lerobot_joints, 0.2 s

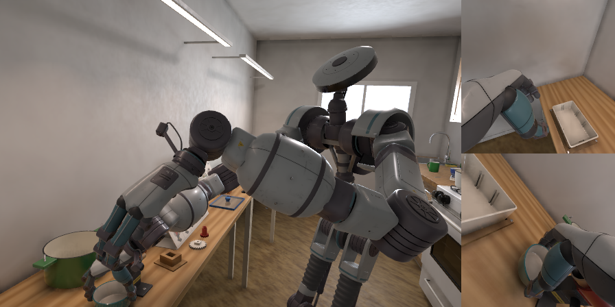R joints 78 0 -67 43 18 -82 69, 916 2 896, -9 -17 -98, 87 -49 1, 100, tips 22 -2 154, 30 117 155, 6 120 154. L joints 79 39 -47 84 35 -83 83, 914 300 1201, 31 -29 -90, -69 -72 -1, 68, tips 21 -14 153, 30 -102 155, 6 -102 155. Torso joints 544. Base. Camera 976 801 1453, -47 -87 -17, -88 47 4
{"right_j1.pos": 77.5, "right_j2.pos": -0.4, "right_j3.pos": -67.3, "right_j4.pos": 42.6, "right_j5.pos": 17.9, "right_j6.pos": -82.3, "right_j7.pos": 69.2, "right_grip.pos": 84, "right_thumb_x.pos": 21.6, "right_thumb_y.pos": -2.3, "right_thumb_z.pos": 153.8, "right_index_x.pos": 30.0, "right_index_y.pos": 116.6, "right_index_z.pos": 155.0, "right_middle_x.pos": 5.8, "right_middle_y.pos": 119.7, "right_middle_z.pos": 154.4, "left_j1.pos": 78.9, "left_j2.pos": 39.0, "left_j3.pos": -47.0, "left_j4.pos": 84.2, "left_j5.pos": 34.8, "left_j6.pos": -83.4, "left_j7.pos": 82.6, "left_grip.pos": 57, "left_thumb_x.pos": 21.4, "left_thumb_y.pos": -13.6, "left_thumb_z.pos": 152.9, "left_index_x.pos": 30.1, "left_index_y.pos": -101.9, "left_index_z.pos": 154.6, "left_middle_x.pos": 5.7, "left_middle_y.pos": -101.7, "left_middle_z.pos": 154.6, "t1.pos": 544.2, "forward.pos": 0.0, "left.pos": 0.0, "turn_left.pos": 0.0}

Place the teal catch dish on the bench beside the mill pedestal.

{"right_j1.pos": 77.5, "right_j2.pos": -0.4, "right_j3.pos": -67.3, "right_j4.pos": 42.7, "right_j5.pos": 17.9, "right_j6.pos": -82.3, "right_j7.pos": 69.2, "right_grip.pos": 83, "right_thumb_x.pos": 21.6, "right_thumb_y.pos": -2.4, "right_thumb_z.pos": 153.8, "right_index_x.pos": 30.0, "right_index_y.pos": 117.2, "right_index_z.pos": 155.5, "right_middle_x.pos": 5.7, "right_middle_y.pos": 119.7, "right_middle_z.pos": 154.3, "left_j1.pos": 78.9, "left_j2.pos": 38.9, "left_j3.pos": -47.0, "left_j4.pos": 84.2, "left_j5.pos": 34.8, "left_j6.pos": -83.4, "left_j7.pos": 82.6, "left_grip.pos": 57, "left_thumb_x.pos": 21.5, "left_thumb_y.pos": -13.3, "left_thumb_z.pos": 153.0, "left_index_x.pos": 30.0, "left_index_y.pos": -102.1, "left_index_z.pos": 154.7, "left_middle_x.pos": 5.7, "left_middle_y.pos": -101.8, "left_middle_z.pos": 154.6, "t1.pos": 544.2, "forward.pos": -0.1, "left.pos": -0.1, "turn_left.pos": 0.0}
